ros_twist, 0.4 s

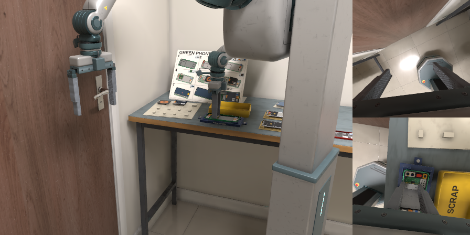R 400 -306 33, 0 0 -100, 30 -95 0, 39. L 464 319 218, 0 0 -100, 0 -100 0, 128. Base. Camera -365 922 534, 60 -73 -34, -77 -63 0

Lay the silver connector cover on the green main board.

right_twist: {linear: {x: 0.000, y: 0.001, z: 0.000}, angular: {x: -0.01, y: -0.01, z: 0.00}}
right_gripper: {position: 0.054}
left_twist: {linear: {x: 0.000, y: 0.000, z: 0.000}, angular: {x: 0.00, y: 0.00, z: 0.00}}
left_gripper: {position: 0.128}
cmd_vel: {linear: {x: 0.000, y: 0.000}, angular: {z: 0.000}}
